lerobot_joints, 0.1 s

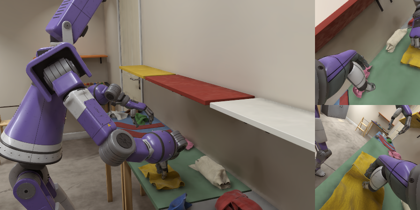R joints 47 35 -45 82 84 -68 -73, 423 -112 16, 0 7 -100, -5 100 7, 14, tips 16 32 124, 21 61 125, 4 62 125, -12 57 122. L joints 24 53 -27 134 21 -61 33, 428 180 172, 26 -1 -97, -91 34 -24, 55, tips 15 -12 124, 21 -82 125, 4 -82 125, -13 -82 121. Torso joints 491. Base. Camera 17 -1287 605, 31 93 -22, 95 -32 -2
{"right_j1.pos": 46.7, "right_j2.pos": 34.7, "right_j3.pos": -45.1, "right_j4.pos": 81.8, "right_j5.pos": 83.5, "right_j6.pos": -67.6, "right_j7.pos": -73.3, "right_grip.pos": 15, "right_thumb_x.pos": 15.8, "right_thumb_y.pos": 31.9, "right_thumb_z.pos": 123.5, "right_index_x.pos": 21.0, "right_index_y.pos": 60.7, "right_index_z.pos": 125.1, "right_middle_x.pos": 4.2, "right_middle_y.pos": 61.9, "right_middle_z.pos": 125.3, "right_ring_x.pos": -12.5, "right_ring_y.pos": 57.0, "right_ring_z.pos": 121.6, "left_j1.pos": 24.2, "left_j2.pos": 53.1, "left_j3.pos": -26.5, "left_j4.pos": 133.8, "left_j5.pos": 21.0, "left_j6.pos": -61.1, "left_j7.pos": 33.0, "left_grip.pos": 58, "left_thumb_x.pos": 15.1, "left_thumb_y.pos": -11.6, "left_thumb_z.pos": 124.3, "left_index_x.pos": 21.2, "left_index_y.pos": -81.5, "left_index_z.pos": 125.1, "left_middle_x.pos": 3.9, "left_middle_y.pos": -82.1, "left_middle_z.pos": 125.4, "left_ring_x.pos": -12.7, "left_ring_y.pos": -82.1, "left_ring_z.pos": 121.4, "t1.pos": 491.0, "forward.pos": 0.0, "left.pos": 0.0, "turn_left.pos": 0.0}

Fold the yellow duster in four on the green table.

{"right_j1.pos": 46.7, "right_j2.pos": 34.6, "right_j3.pos": -45.1, "right_j4.pos": 81.4, "right_j5.pos": 83.5, "right_j6.pos": -67.5, "right_j7.pos": -73.7, "right_grip.pos": 17, "right_thumb_x.pos": 14.9, "right_thumb_y.pos": 28.8, "right_thumb_z.pos": 124.2, "right_index_x.pos": 21.0, "right_index_y.pos": 59.7, "right_index_z.pos": 125.7, "right_middle_x.pos": 4.2, "right_middle_y.pos": 60.1, "right_middle_z.pos": 125.1, "right_ring_x.pos": -12.5, "right_ring_y.pos": 55.6, "right_ring_z.pos": 121.6, "left_j1.pos": 24.2, "left_j2.pos": 53.1, "left_j3.pos": -26.5, "left_j4.pos": 133.8, "left_j5.pos": 21.0, "left_j6.pos": -61.1, "left_j7.pos": 32.9, "left_grip.pos": 58, "left_thumb_x.pos": 15.0, "left_thumb_y.pos": -11.7, "left_thumb_z.pos": 124.3, "left_index_x.pos": 21.2, "left_index_y.pos": -81.1, "left_index_z.pos": 125.2, "left_middle_x.pos": 3.9, "left_middle_y.pos": -82.1, "left_middle_z.pos": 125.4, "left_ring_x.pos": -12.7, "left_ring_y.pos": -82.1, "left_ring_z.pos": 121.4, "t1.pos": 490.9, "forward.pos": -0.1, "left.pos": 0.0, "turn_left.pos": 0.0}
